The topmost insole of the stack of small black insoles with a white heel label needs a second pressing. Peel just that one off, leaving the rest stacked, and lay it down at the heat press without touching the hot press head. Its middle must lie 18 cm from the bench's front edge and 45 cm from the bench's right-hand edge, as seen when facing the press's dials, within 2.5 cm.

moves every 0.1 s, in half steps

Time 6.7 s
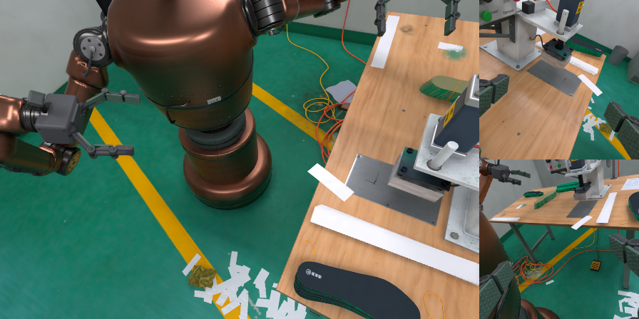C556 R429608346593534512511503401138e332661365 L595607400487548413401499514138e563634507

hold
R508502493
R521508484500504502493
R544516469500506506500
R565522453501510508488
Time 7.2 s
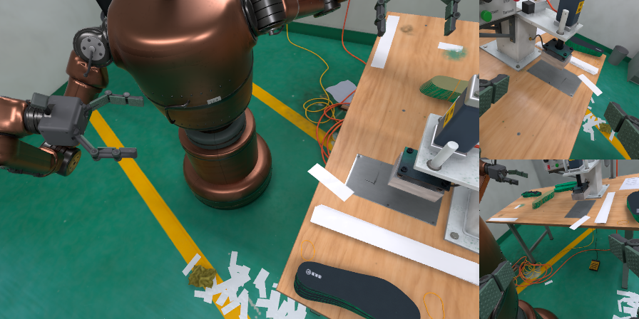C556 R431609344593535511510503401135e333661364 L595607400487548413401499514138e563634507

R581530438501512512500
R593534429501516512493
R600536424501516514500
R602538422501518514493e560478441
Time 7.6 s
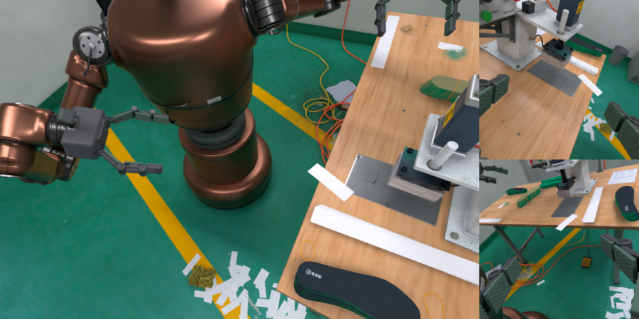C556 R445615333591541505503505400121e339657355 L595607400487548413401499514138e563634507

R604538420501518514500
R604538420499518514493
R604538422499518512500
R604538422499518514493
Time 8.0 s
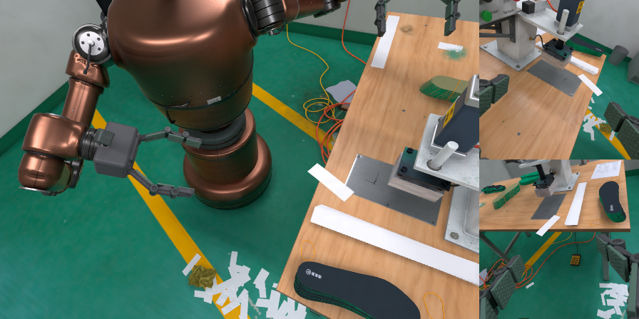C556 R462621320588548497494505400111e350653346 L595607400487548413401499514138e563634507

R604538422501518514500
R604538422501516514492
R604538420501516514500
R604538420499518512493e591472463
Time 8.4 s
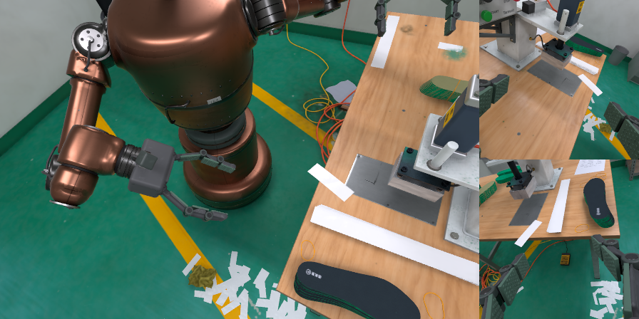C556 R479627308583554490485505401099e362648338 L595607400487548413401499514138e563634507

R604536422499518512500
R604538422499518512493
R604536422499518514500
R604538422501518514492
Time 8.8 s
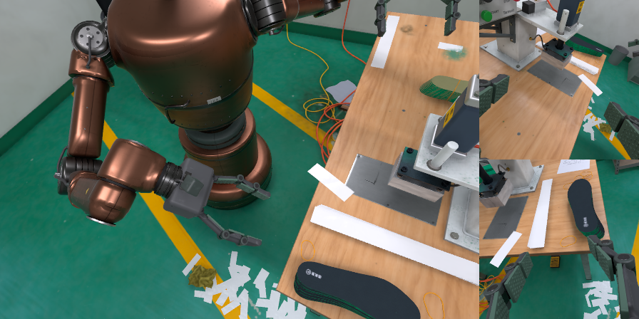C556 R496633295578560483476504403089e377642333 L595607400487548413401499514138e563634507

R604536422501518514500
R604538422501518514494
R598536424499516512500
R591534431499514512497
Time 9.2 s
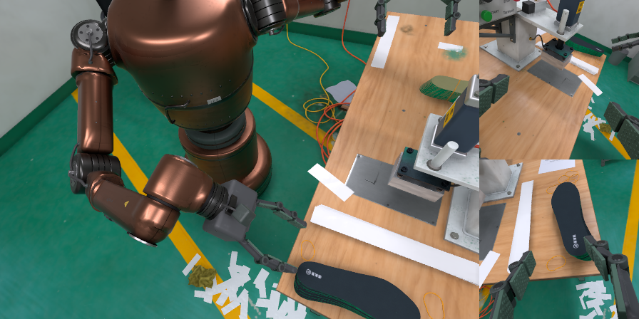C556 R512639283571567477467503406079e394634330 L595607400487548413401499514138e563634507

R580528440499514510500
R566522451499512508500
R553518462498510506500
R538514471
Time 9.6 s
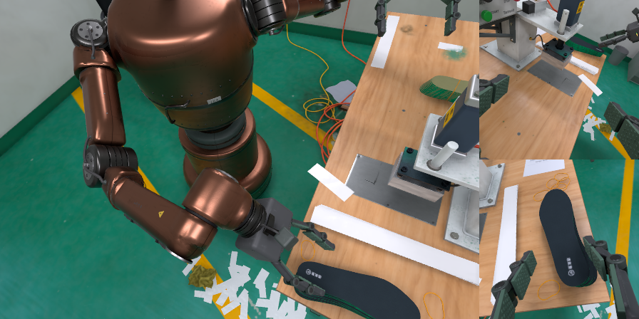C556 R524644274566570473461501408077e408627330 L595607400487548413401499514138e563634507

R525508482498506502500
hold
hold
R500500498500500500500
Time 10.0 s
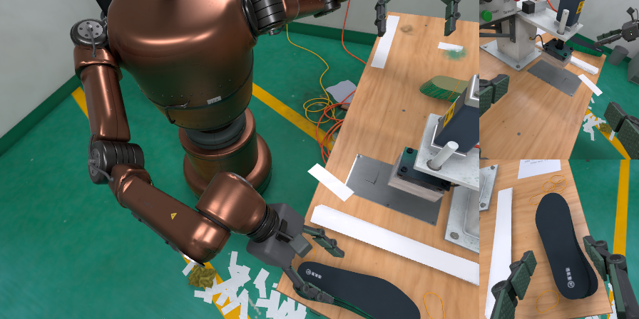C556 R527645272564571471459500409077e412625330 L595607400487548413401499514138e563634507

hold
hold
hold
R504506500
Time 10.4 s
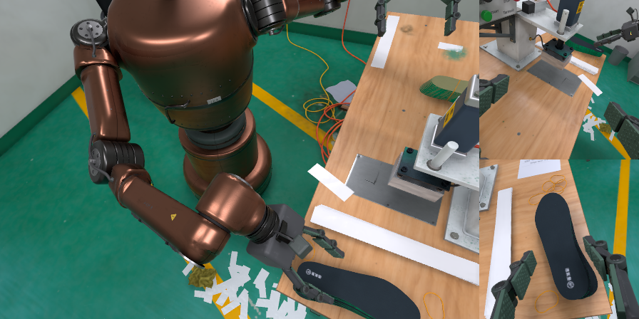C556 R527645271564571471459500409077e412624330 L595607400487548413401499514138e563634507

R510514497500498500500
R513524493500496500500
R515528491
R512528493500496498500
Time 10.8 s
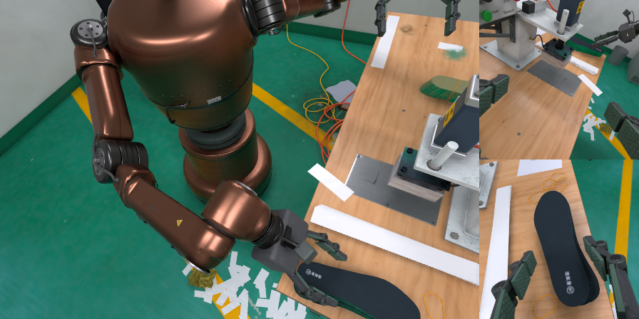C556 R529648270565571472461500408077e414625331 L595607400487548413401499514138e563634507

R508526495
R504520498
R502516498e506514506
R500510500
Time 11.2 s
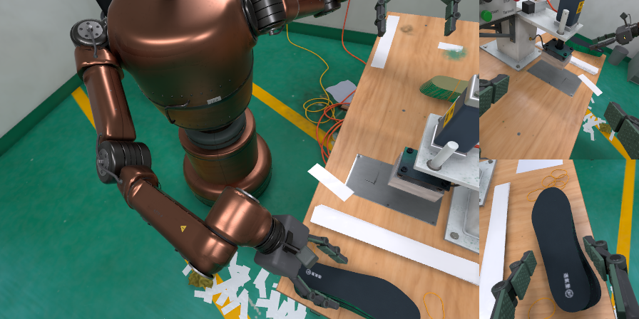C556 R530652270566570473462500408077e415627332 L595607400487548413401499514138e563634507

hold
hold
R498498500500500500460
R500498500500500500460
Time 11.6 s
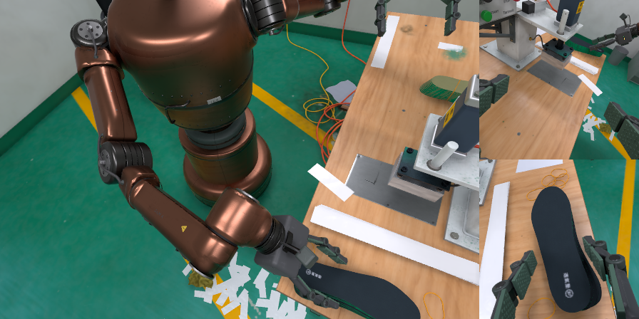C556 R530652270566570473462500408073e415628332 L595607400487548413401499514138e563634507

R500500500500500500460
R500500500500500500460
R498500502500500500466
hold
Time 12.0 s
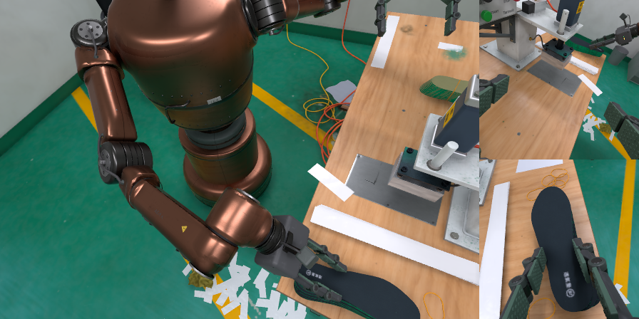C556 R530652270566570473462500407041e415628332 L595607400487548413401499514138e563634507

hold
hold
hold
hold
R500498498500500500490
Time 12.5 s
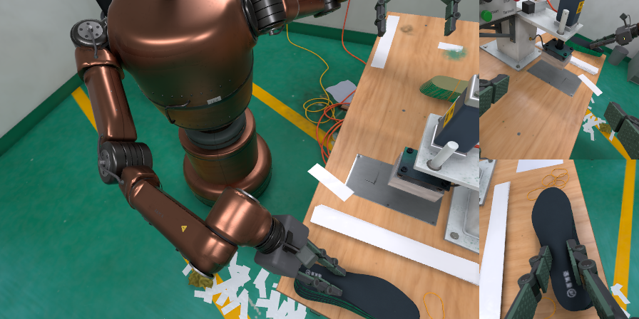C556 R530652270566570473462500407028e415628332 L595607400487548413401499514138e563634507

R500496498500500500490
R500492500500500500490
R500482502500500500490
R498468504
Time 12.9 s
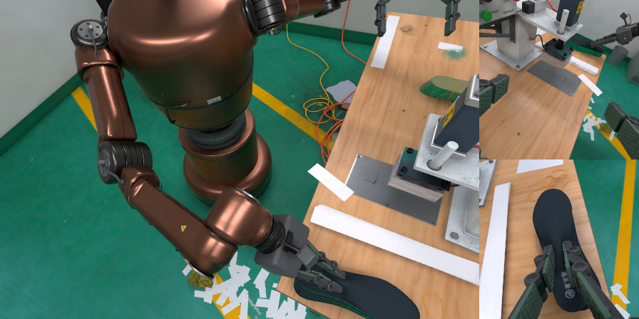C556 R530651270566570473462500407013e415627332 L595607400487548413401499514138e563634507

R496452506498500498500
R493442509498500496500
R491446511498500496500
R491454511498500496500
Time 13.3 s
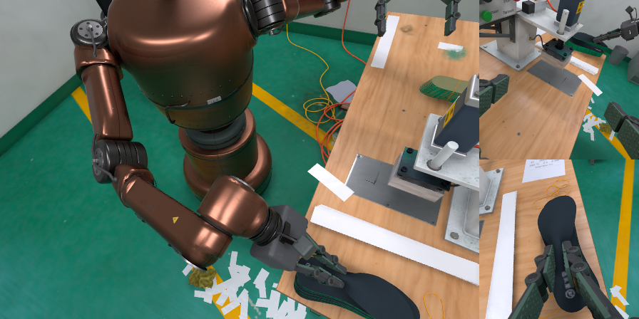C556 R529643271567569472462500408013e414625331 L595607400487548413401499514138e563634507

R495470508
hold
R498492502500500498500
hold
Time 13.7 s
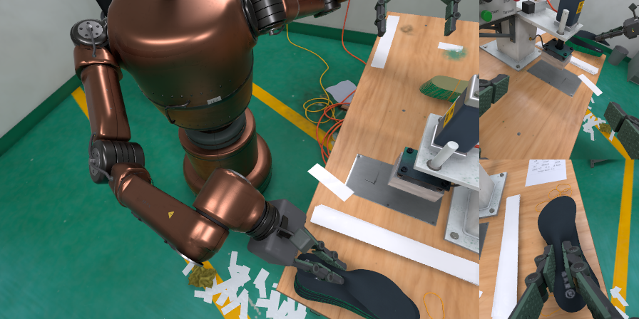C556 R529640272567568472462500408013e412624330 L595607400487548413401499514138e563634507

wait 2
R500500500
R500500504
R497502518500498500500
R493506539
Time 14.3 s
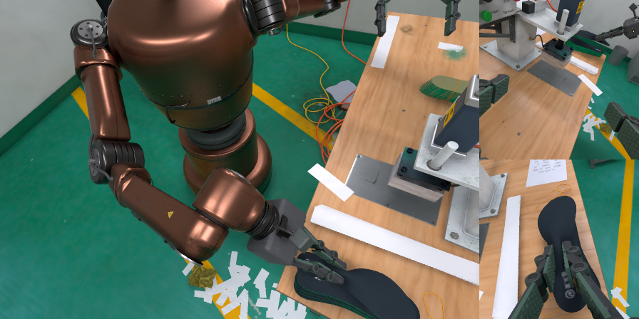C556 R529640273568568472462500407013e412624330 L595607400487548413401499514138e563634507

R487512567500496500500
R483516594500494500500e460552505
R481520616500492500500e457558509
R482520628502492500500e461558511
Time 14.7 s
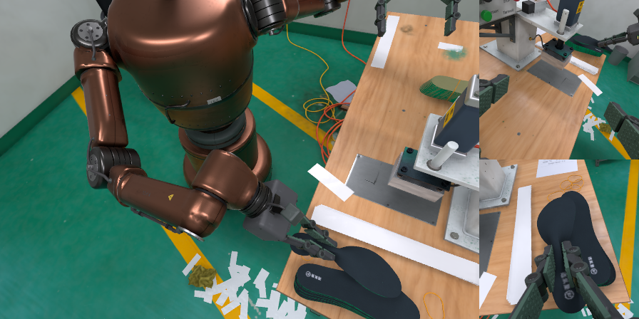C556 R527642285569568473464499407013e406631331 L595607400487548413401499514138e563634507

R486522635502492500500e469550512
R495522639502492500500e479544514
R505520638e495538516
R517518639500494502500
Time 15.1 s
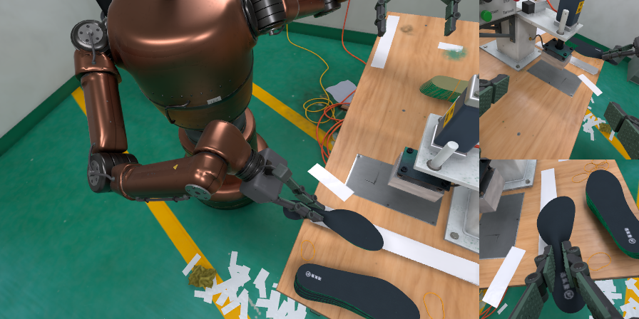C556 R525646307570568476468500405013e401639333 L595607400487548413401499514138e563634507

R529516638500494502500
R538516635
R548514631502496500500
R554512628
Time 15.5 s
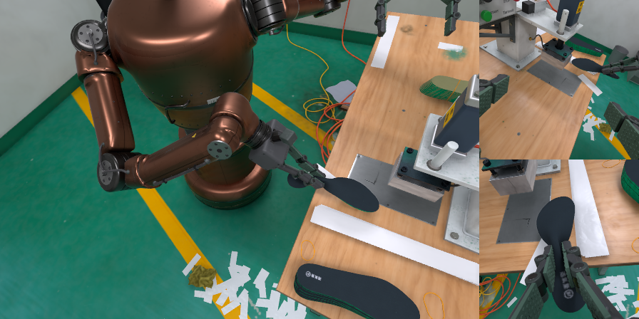C556 R531648328570568478470499405013e407642336 L595607400487548413401499514138e563634507

R560510626
R562510624500498500500e579508532
R565510621500496500500e583506538
R573512615
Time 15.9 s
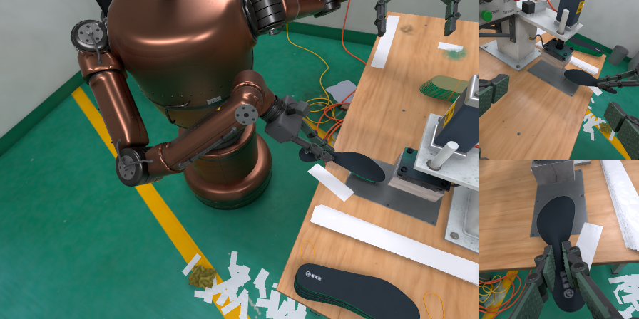C556 R540650348570568479471500404013e419644341 L595607400487548413401499514138e563634507

R589512593
R606516568500502498500e593470539
R618518527500504496500e586436521
R624518492500506496500e577408508
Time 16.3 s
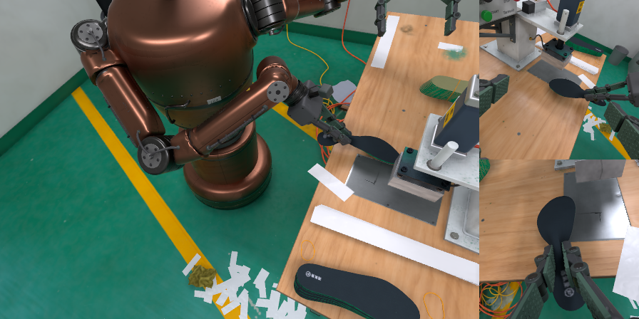C556 R556653361570568478471500404013e433640347 L595607400487548413401499514138e563634507

R618518467500506496500e568396503
R607518456e563404509
R585524457500504498500e554432518
R565528463e544452521
